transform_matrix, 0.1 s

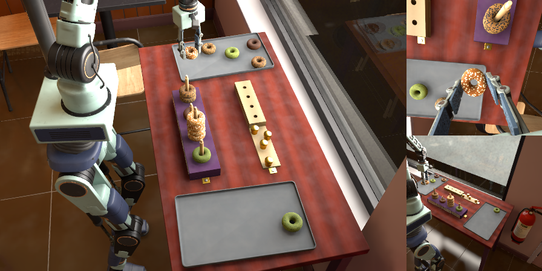R 346 318 145, 0 0 -100, -86 -51 0, 51. Base. Camera 359 -908 1113, 2 64 -76, 100 -4 -1
matrix: 0.511 -0.860 0.000 0.346 -0.860 -0.511 0.003 0.318 -0.002 -0.001 -1.000 0.145; gripper: 0.051
base: 0.000 0.000 0.000

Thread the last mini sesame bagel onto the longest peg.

matrix: 0.510 -0.860 -0.003 0.348 -0.860 -0.510 -0.006 0.268 0.004 0.005 -1.000 0.169; gripper: 0.050
